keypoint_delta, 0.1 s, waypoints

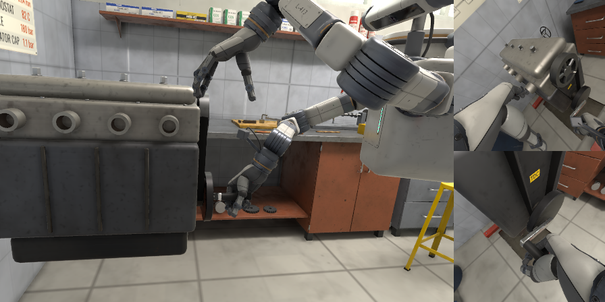R 37 326 668, -20 74 -64, -55 46 70, 0, tips 18 36 125, 22 47 122, 6 33 87, -9 30 81, -20 33 82. L -1 21 631, 0 100 0, 98 0 -18, 96, tips 15 12 123, 21 -106 124, 4 -106 125, -13 -107 122, -28 -104 102. Camera 1075, 2 23 97, 100 -7 0

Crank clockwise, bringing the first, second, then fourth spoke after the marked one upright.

R501469518498502503498502503t500503499i498490494m500501499r500500502l503500499 L501500500500500499500499499
